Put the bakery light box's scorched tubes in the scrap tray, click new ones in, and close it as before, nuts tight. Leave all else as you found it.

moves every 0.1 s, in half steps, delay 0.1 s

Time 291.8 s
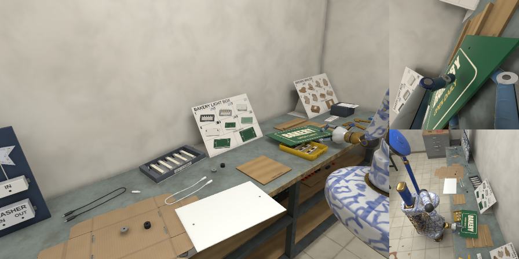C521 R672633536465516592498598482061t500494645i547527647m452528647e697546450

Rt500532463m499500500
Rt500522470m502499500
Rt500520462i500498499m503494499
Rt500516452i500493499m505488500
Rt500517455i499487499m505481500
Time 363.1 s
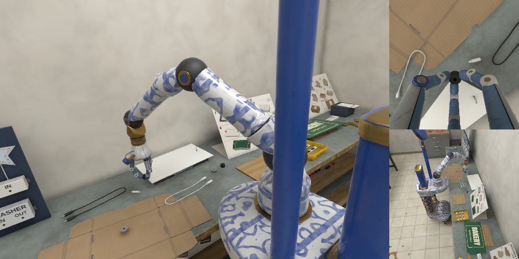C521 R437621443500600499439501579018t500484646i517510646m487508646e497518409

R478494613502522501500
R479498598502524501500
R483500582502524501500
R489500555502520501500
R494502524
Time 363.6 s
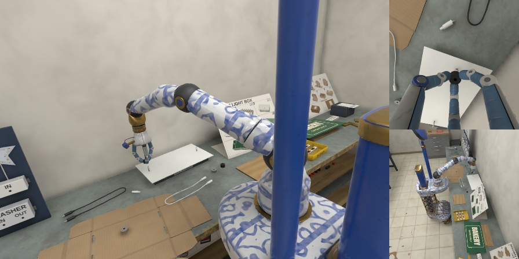C521 R431619473501600499457501590018t500484646i517510646m487508646e492539425

Rt500506498i491495496m508495496
Rt500505498i492496496m507495497
Rm506496497
Ri493496497
hold
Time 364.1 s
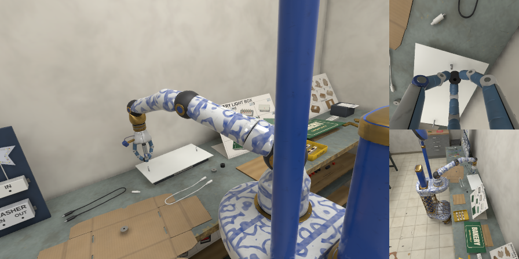C521 R430619478500600500463500593018t500484646i517510646m486508647e492543426

hold
R502510496
R506522494
R506524492
R504522493
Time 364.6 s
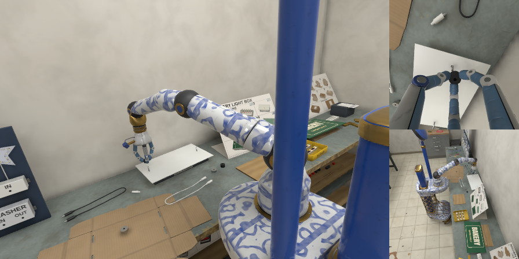C521 R430621477500600500463500593018t500484646i517510646m486508647e492543426

R502518496
R501516498
R500510500
R500504500
R500502500
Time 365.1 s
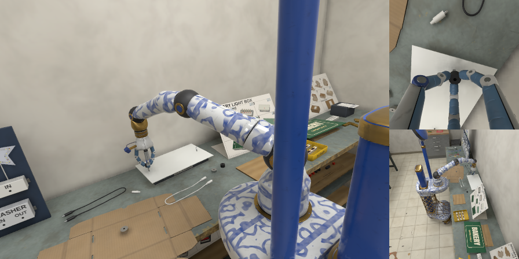C521 R431626476500600500463500593018t500484646i517510646m486508647e492543426

R499502502
hold
R502502501
hold
R503502499
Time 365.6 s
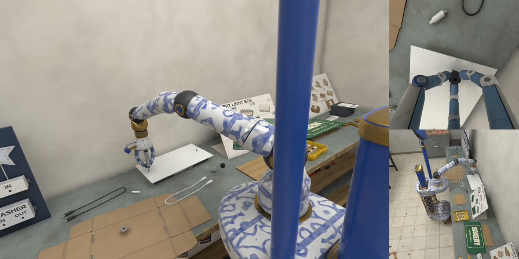C521 R431627476500600500463500593018t500484646i517510646m486508646e491543426

Rt500507497i491495496m508496496
R502502496t500506497i492496496
R499502497m507497497
Rt500505498
R496502498m507496497
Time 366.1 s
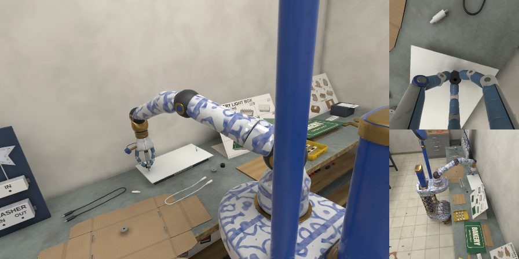C521 R431627476500600500463500593018t500484646i517510646m487508646e492543426

hold
R498502499
R500504500t500507497i492494496m509495496
Ri491494496m510495495
Rt500508496i490493495m511494494
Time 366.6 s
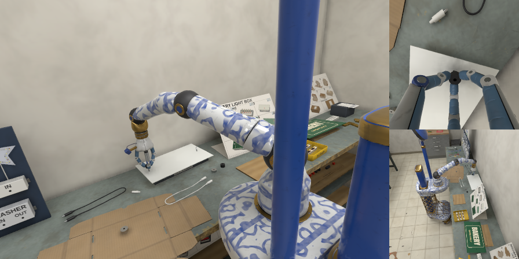C521 R431628476500600500463500593018t500484646i516510646m486508647e491543426

Ri490494495
hold
hold
R498508499
R498518499
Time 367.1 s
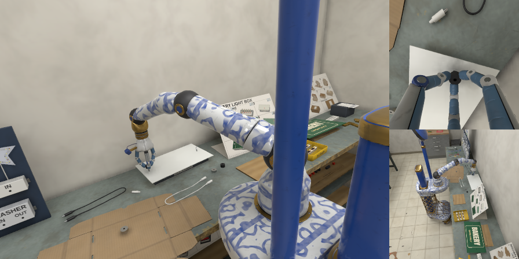C521 R431628476500600500463500593017t500484646i516510646m486508646e491543426

R498524499
R500522500
R500520500
hold
Rt500506498i491494496m510496496
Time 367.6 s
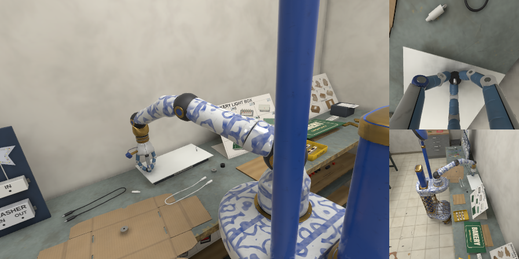C521 R431633476500600500463500593017t500484646i516510646m486508646e491546426

Rt500507497i490493495m511496495
Rt500506498i493495497m508497497
Rt500502499i497498499m503498499
Rt500499500i500501500m499500500
Ri501501500
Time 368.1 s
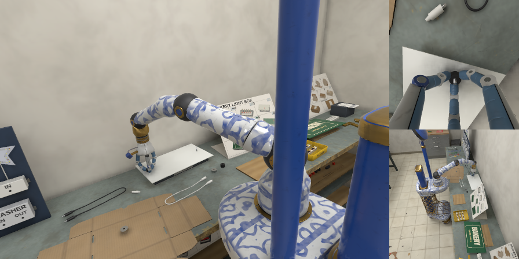C521 R431633476500600500463500593018t500484646i517510646m486508647e491546426

Rt500498499i502501499m499501499
Rt500498499m498501499
R500496500t500494500i505503500m494504499
R500478500t500492501i506503501m492505500
R503458499i504502501m494504501
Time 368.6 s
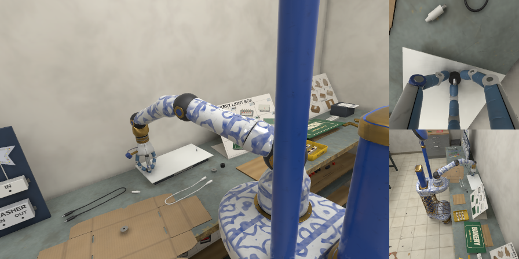C521 R431633476500600500463500593024t500481645i519511645m483509646e491545426

R515448501
R532450504500498500500t500498500
R562462506
R591474513500498500500
R612488515
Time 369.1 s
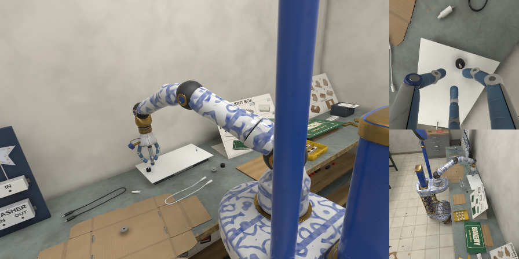C521 R439621477500600500462500593038t500473646i523514646m477514647e496533425

R625502517498498499500
R627510518
R627516518499498497500
R627518518
R627520516
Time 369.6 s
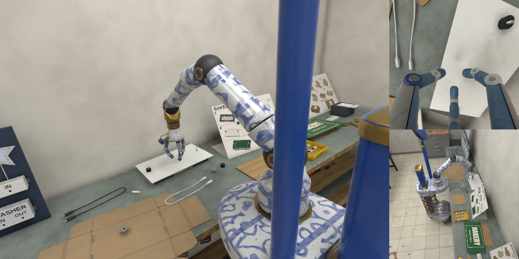C521 R468621481499600500461499592038t500473646i523514646m477514647e513516425

R627522516498498499500
R626524515
R619524514
R611522514501500498500
R596520511501498498500
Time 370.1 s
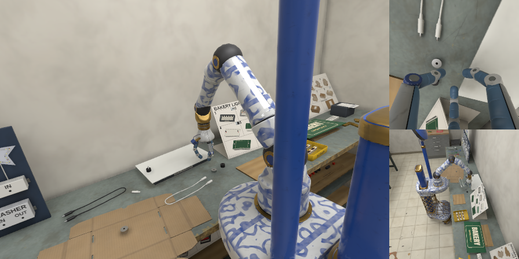C521 R506628486499600500460500591038t500473646i523514646m477514647e528510430

R578516508
R545508506
hold
R500500500
hold
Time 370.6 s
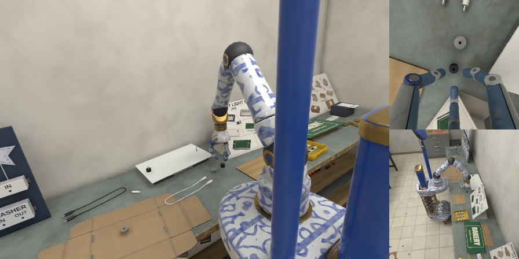C521 R523632488499600500459500591038t500473646i523514646m477514647e536510433

hold
R500516500
R498534499
R498538499
R500534500
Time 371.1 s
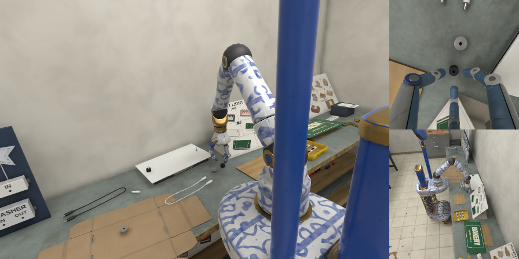C521 R522635488500600500459500591038t500473646i523514646m477514647e535512435

R500528500
R500522500
hold
R500502500
hold
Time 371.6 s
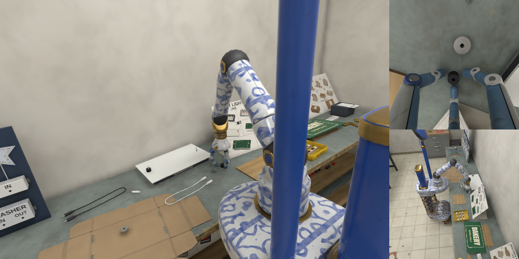C521 R522642488500600500459500591038t500473646i523514646m477514647e534516438

hold
Rt500505500i496498500m505497500
hold
Rt500505500i496498500m505497499
Rt500505500i496497500m505497499
Rt500504500m505497500
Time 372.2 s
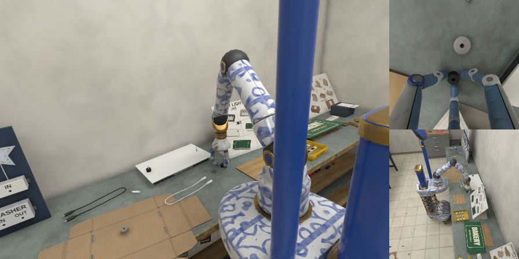C521 R522642488500600500459500591028t500478646i519512646m481511646e534516438

Rt500505500i496497500
Rt500505500i496498500m504498500
Rt500501500i499500500m501499500
Rt500503498i496497497m505497497
Rt500506497i491495495m509494495
Rt500508496i489493494m511493494
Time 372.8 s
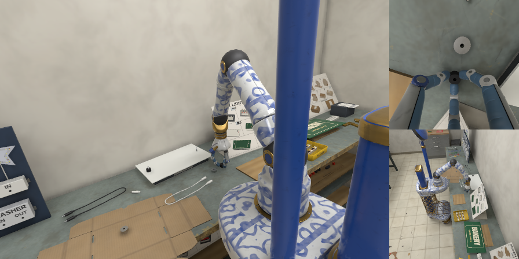C521 R522642488500600500459500591020t500482647i516510647m485509647e534516438

Rm510494495
R497486501500498500500i490494495m510495495
R493464505500494500500
R477446517500488500500
R456440535500482500500
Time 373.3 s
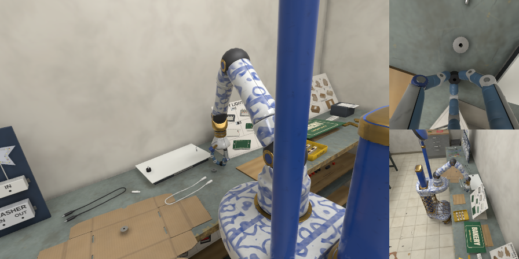C521 R522639489500600500457500590018t500483646i516509646m486508646e534514436

R437444554500478500500
R423448572500478500500
R417456578500480500500
R418464581500480500500
R427472572502480501500
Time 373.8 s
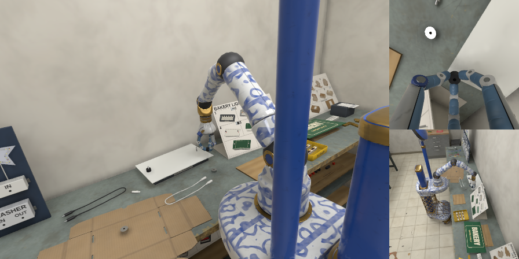C521 R506625502500600500442500582018t500483646i516509646m486508646e529519439

R442478562502482501500
R463486544502486501500
R484496521
hold
hold
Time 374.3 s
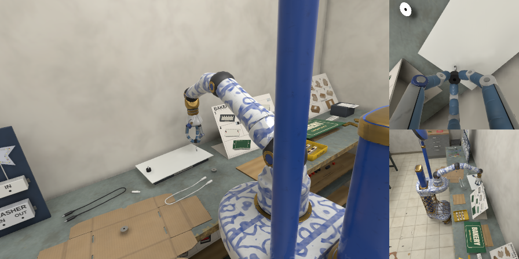C521 R491619518500600499430500571018t500483646i516509646m486508646e524533447

hold
hold
R499510502
R497522505
R497526505
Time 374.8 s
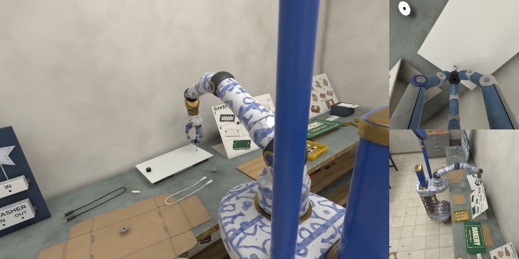C521 R491619518500600500430500571018t500483646i516509646m486508646e524534447

R498524504
R500520500
R500514500
R500508500
R500506500
